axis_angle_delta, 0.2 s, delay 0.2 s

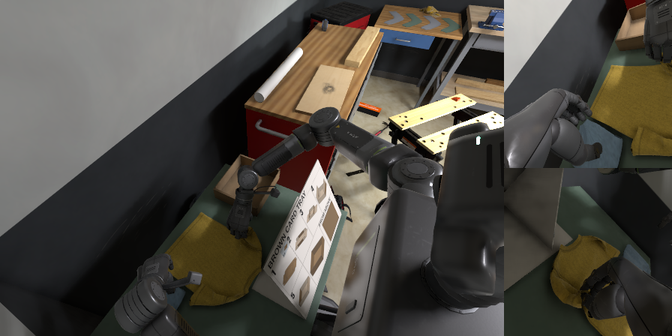R 392 -141 863, 0 0 -100, -17 99 0, 0, tips 16 46 122, 22 57 126, 4 54 124, -13 51 122, -27 53 110. L 481 122 983, 0 0 -100, -75 66 0, 47, tips 15 -16 125, 21 -78 125, 4 -78 126, -12 -78 122, -28 -80 109. Base. Camera 170 188 1689, 31 -57 -76, -89 -46 -2

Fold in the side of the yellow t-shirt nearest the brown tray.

right position: 0.2 3.2 1.2; rotation: 0.00 0.01 -1.00 8.6; thumb: 0.2 2.0 -1.0; index: -0.2 -1.7 -0.7; middle: 0.1 -0.4 -0.2; ring: 0.0 -0.1 0.0; little: 0.0 -0.1 0.0
left gripper: 4.7; thumb: 0.0 0.1 0.0; index: 0.0 0.0 0.0; middle: 0.0 0.0 0.0; ring: 0.0 0.0 0.0; little: 0.0 0.0 0.0
base: 0.0 0.0 0.0
